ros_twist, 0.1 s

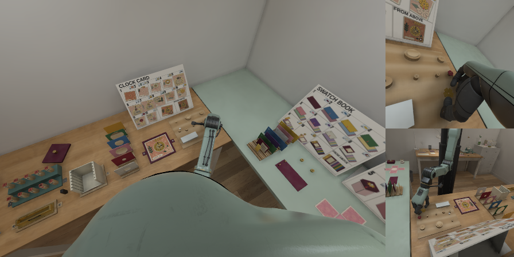R 600 -287 9, 4 3 -100, 82 -57 2, 20, tips 22 29 129, 23 84 131, 8 53 89, -13 48 80. Base. Camera 98 -21 832, 53 -17 -83, -30 -96 0

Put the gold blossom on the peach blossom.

twist: {linear: {x: 0.002, y: 0.001, z: -0.021}, angular: {x: 0.00, y: 0.00, z: 0.00}}
gripper: {position: 0.020}
thumb: {thumb_x: 0.000, thumb_y: 0.000, thumb_z: 0.000}
index: {index_x: 0.000, index_y: 0.000, index_z: 0.000}
middle: {middle_x: 0.000, middle_y: 0.000, middle_z: 0.000}
ring: {ring_x: 0.000, ring_y: 0.000, ring_z: 0.000}
cmd_vel: {linear: {x: 0.000, y: 0.000}, angular: {z: 0.00}}
